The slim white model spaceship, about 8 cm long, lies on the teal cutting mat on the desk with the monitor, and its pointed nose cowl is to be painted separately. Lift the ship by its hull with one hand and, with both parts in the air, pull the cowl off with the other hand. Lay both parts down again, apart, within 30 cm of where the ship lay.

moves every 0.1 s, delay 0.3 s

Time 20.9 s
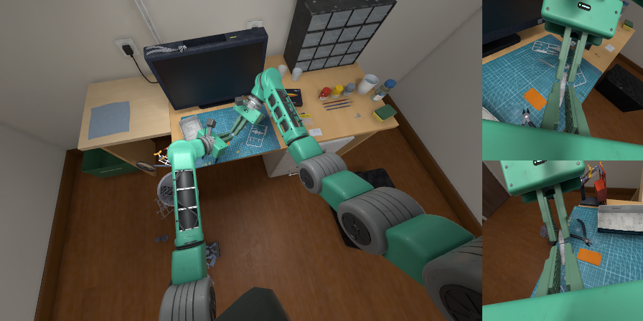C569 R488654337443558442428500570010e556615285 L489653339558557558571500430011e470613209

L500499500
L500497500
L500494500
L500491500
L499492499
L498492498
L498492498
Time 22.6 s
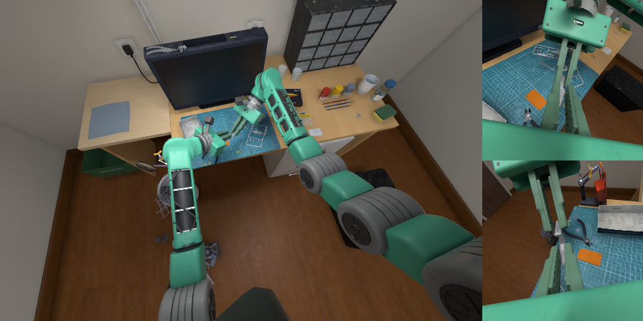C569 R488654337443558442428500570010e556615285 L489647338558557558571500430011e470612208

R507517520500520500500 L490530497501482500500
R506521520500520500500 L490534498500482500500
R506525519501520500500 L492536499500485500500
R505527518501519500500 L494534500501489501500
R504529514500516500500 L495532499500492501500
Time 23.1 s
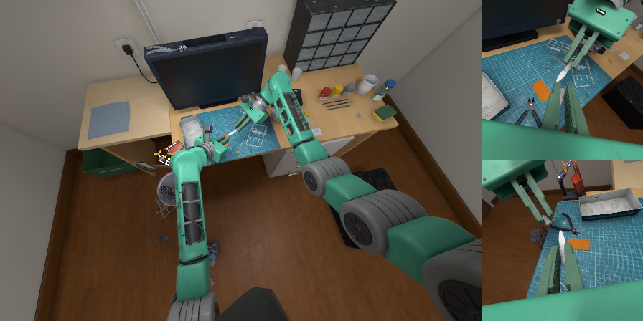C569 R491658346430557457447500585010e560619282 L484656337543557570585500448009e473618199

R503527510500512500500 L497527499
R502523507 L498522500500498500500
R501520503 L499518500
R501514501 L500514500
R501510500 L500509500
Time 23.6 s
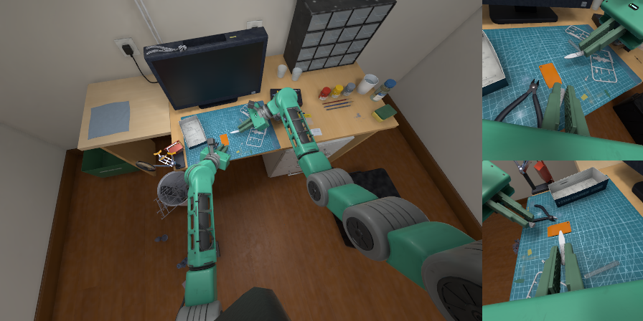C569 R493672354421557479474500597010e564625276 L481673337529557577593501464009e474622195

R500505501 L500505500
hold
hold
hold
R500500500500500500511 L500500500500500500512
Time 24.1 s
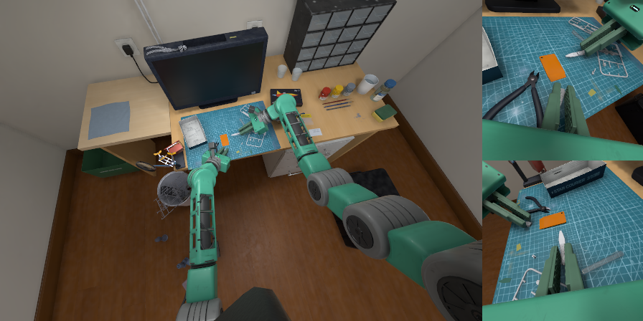C569 R494679355421558480476500597010e564624277 L481679337528557577594501465009e474623196

hold
hold
hold
hold
hold
L500500500
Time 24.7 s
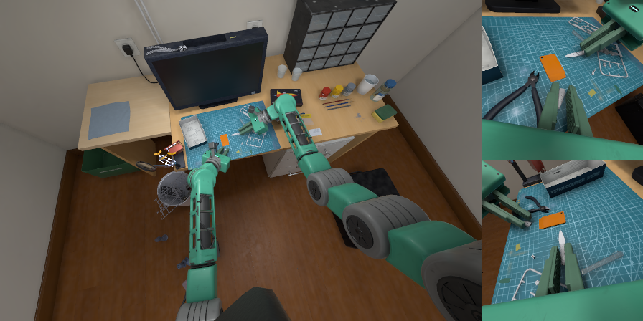C569 R494679355421558480476500597010e564624277 L481679337528557577594501465019e474623196

hold
R501498500 L500498499
R502494500 L500494498
R504489500500500500540 L499488495500500500540
R507485499500500500540 L498483492500500500540
R511481498500500500540 L497481486499500500540
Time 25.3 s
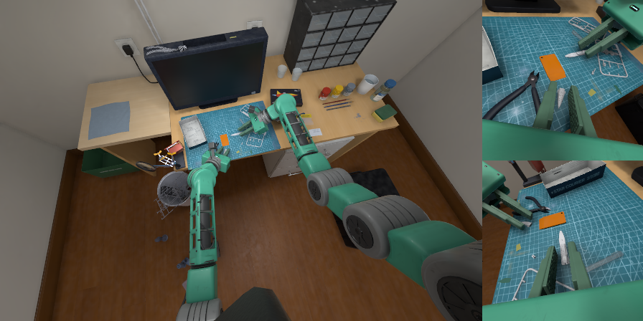C569 R494678355421558480476500597021e565625277 L481678336528557577594501465021e474623195

R515480496500500499540 L496480481498500500540
R520478495501500497540 L495479475497500501540
R524477493501500496540 L494478470496500502540
R524479493501500496540 L494480471496500501540
R519483495501500497540 L495484477497500501540
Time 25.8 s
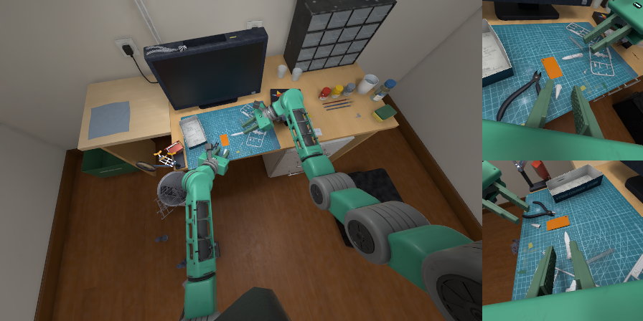C569 R501668354422559481476500597034e567627273 L479668328528559576594500465041e475623187

R512488497500499498540 L497489486498500501540
R505494499500499499540 L499494495499501500539
R501498500500500500534
L500500500500500500500
hold
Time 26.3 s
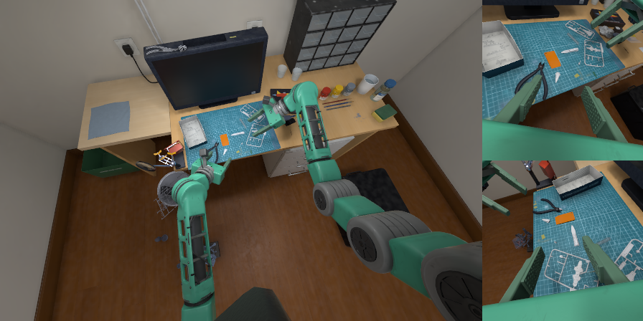C569 R509661351425563482476500597074e569628269 L477661318527563573594501465078e476623179

hold
hold
hold
hold
hold
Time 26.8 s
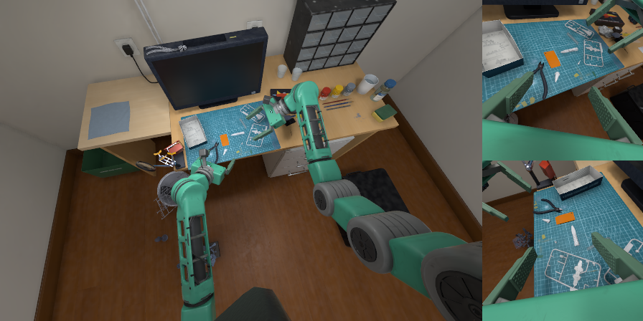C569 R509660351425563482476499597104e569628269 L477661318527563573594500465104e476623178

hold
hold
hold
hold
hold
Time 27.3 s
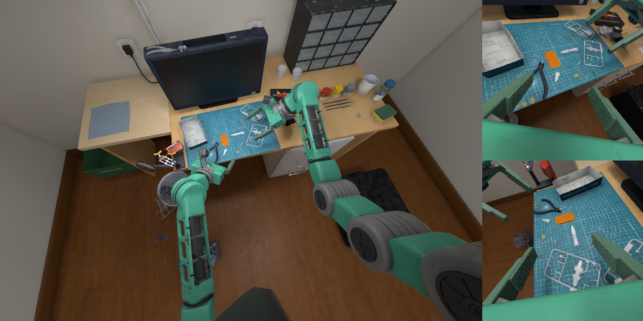C569 R509660351425563482476499597104e569628269 L477661318527563573594500465104e476623178

hold
hold
hold
hold
hold
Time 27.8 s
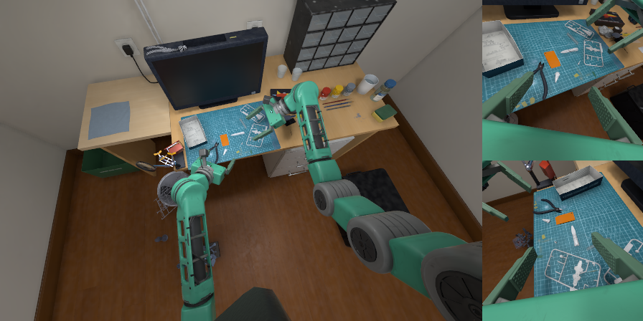C569 R509660351425563482476499597104e569628269 L477661318527563573594500465104e476623178

done
